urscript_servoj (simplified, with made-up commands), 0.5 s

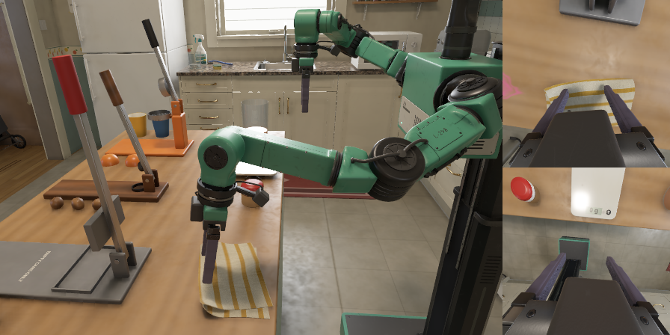R joints 114 50 -85 119 115 -102 73, 400 -132 220, 0 0 -100, 0 -100 0, 80. L joints 63 39 -43 59 53 -92 21, 596 392 43, 17 5 -98, 24 -97 0, 70. Torso joints 778. Camera 445 932 485, 10 -91 -41, -99 -10 -2
right: servoj([1.9936, 0.8672, -1.4833, 2.0759, 2.0153, -1.7867, 1.2705])
right: rq_move(0)
left: servoj([1.0951, 0.6763, -0.7525, 1.0279, 0.9171, -1.6054, 0.3750])
left: rq_move(32)
set_torso([0.778])

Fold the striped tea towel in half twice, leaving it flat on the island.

right: servoj([1.9940, 0.8676, -1.4828, 2.0774, 2.0166, -1.7867, 1.2718])
left: servoj([1.1480, 0.6033, -0.7922, 0.8621, 0.8924, -1.5108, 0.3224])
